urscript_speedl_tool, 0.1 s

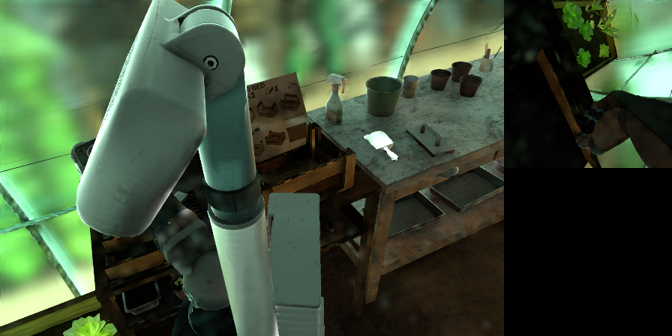R -613 836 1011, 24 74 63, -83 49 -26, 16, tips 15 33 123, 23 64 125, 6 64 125. Base. Camera 908, -6 62 78, 100 10 0

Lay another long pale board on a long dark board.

speedl(in_tool([0.002, 0.020, 0.007, -0.03, -0.02, -0.03]), a=5)
rq_move(248)
set_thumb([0.000, -0.026, 0.005])
set_index([0.000, 0.000, 0.000])
set_middle([0.000, 0.009, 0.009])
set_base([0.000, 0.000, 0.00])
